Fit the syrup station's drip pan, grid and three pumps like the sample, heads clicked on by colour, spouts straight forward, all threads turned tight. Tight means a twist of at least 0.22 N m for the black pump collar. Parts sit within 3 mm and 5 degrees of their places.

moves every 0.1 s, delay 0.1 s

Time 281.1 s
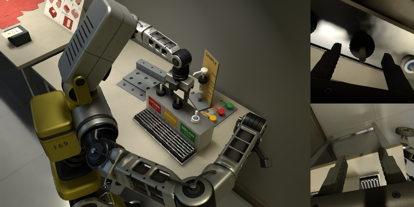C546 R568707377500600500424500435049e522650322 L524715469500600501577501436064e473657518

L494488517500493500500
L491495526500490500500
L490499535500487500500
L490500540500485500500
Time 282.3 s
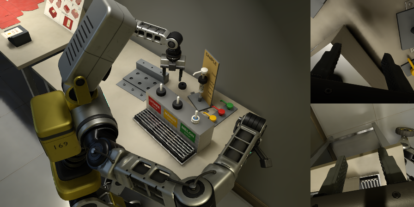C546 R568707377500600500424500435049e522650322 L520725511500600500599500489064e453662534

L516536537501484500500
L519536535500485500500e517514492
L522535533500486500500e521515489
L524533532501486499500
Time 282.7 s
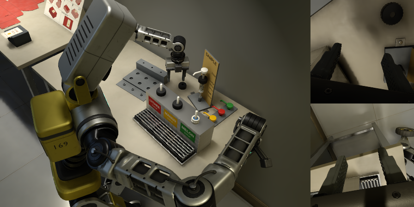C546 R568707377500600500424500435049e522650322 L527741527499600500599501512064e456669532

L522531529501487500500
L519525524500489499500
L515519517500492499500
L511512511500495499500
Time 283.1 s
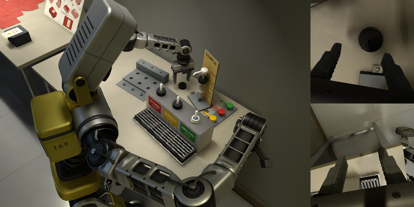C546 R568707377500600500424500435049e522651322 L535753539499600500596501529064e467678525

L506506505501497500500
L502502502
hold
hold
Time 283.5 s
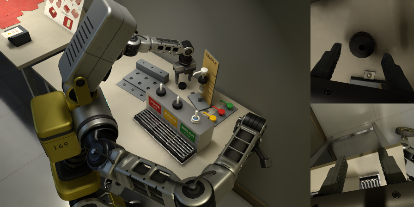C546 R568707377500600500424500435049e522651322 L538755541499600500594500533064e471681520

L500506500499500499500
L501513500
L501518500
L501518499
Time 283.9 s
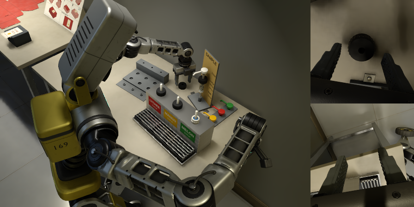C546 R568707377500600500424500435049e522651322 L538759541500600500594500533064e472683520

L500514500
L500509500
L500504500
hold
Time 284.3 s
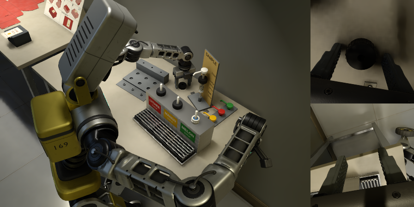C546 R568707377500600500424500435049e522651322 L538764541500600500594500533064e473687517

hold
hold
L500500500500500500477
hold
hold
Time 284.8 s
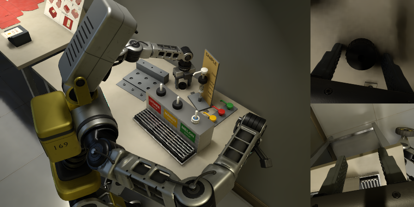C546 R568707377500600500424500435049e522651322 L538764541500600500594500533047e473687517

L500500500500500500496
L500494500
L500483499
L500469496500498500500
L500455492500497500500e491469515
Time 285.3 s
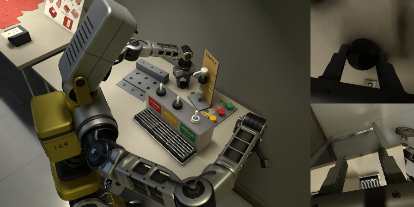C546 R568707377500600500424500435049e522651322 L538761541500600500594500533044e472685519

L501447488500496500500
L501445484500495500500
L500447482500494500500
L500446482500494500500
